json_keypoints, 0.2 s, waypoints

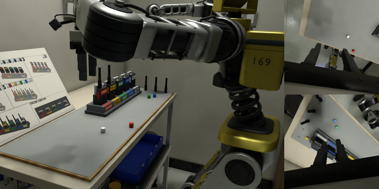R 463 -236 1037, 0 0 -100, -88 47 0, 23. L 350 336 1039, 0 0 -100, 33 -94 0, 54. Base. Camera -120 833 1180, 48 -83 -28, -86 -51 4
{"right": {"points": [462.8, -236.4, 1156.6, 481.9, -246.4, 1036.7, 444.0, -226.4, 1036.6]}, "left": {"points": [350.2, 336.5, 1159.0, 362.7, 301.1, 1039.1, 338.0, 371.0, 1038.8]}, "base": [0.0, 0.0, 0.000]}

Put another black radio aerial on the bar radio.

{"right": {"points": [466.0, -240.3, 1152.6, 491.3, -249.9, 1032.7, 441.1, -230.8, 1032.6]}, "left": {"points": [350.2, 336.3, 1158.9, 362.7, 301.0, 1039.1, 338.0, 370.9, 1038.8]}}
